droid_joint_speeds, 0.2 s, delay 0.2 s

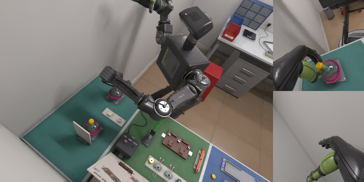R joints 11 135 52 138 -131 58 -2, 341 -98 568, 71 70 5, 62 -65 43, 96, tips 15 -12 123, 21 106 124, 4 106 125, -13 107 122, -28 104 102. L joints 89 20 -78 73 122 -92 -74, 455 20 126, 0 0 -100, 66 75 0, 21, tips 15 -29 124, 24 -65 125, 6 -65 124, -10 -43 56, -22 -41 51. Torso joints 311. Base. Camera 682 552 856, -36 -50 -79, -91 36 19

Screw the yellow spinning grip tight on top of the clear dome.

[-0.01, -0.01, -0.01, 0.01, -0.02, 0.01, 0.01, 0.00, 0.000, 0.000, 0.000, 0.000, 0.000, 0.000, 0.000, 0.000, 0.000, 0.000, 0.000, 0.000, 0.000, 0.000, 0.000, 0.27, 0.53, -0.41, 0.99, -0.74, 1.18, 2.20, 0.74, -0.001, 0.009, 0.000, 0.000, -0.006, 0.000, 0.000, -0.001, 0.006, 0.002, 0.003, 0.008, -0.003, 0.006, 0.006, 0.004, 0.000, 0.000, 0.00]
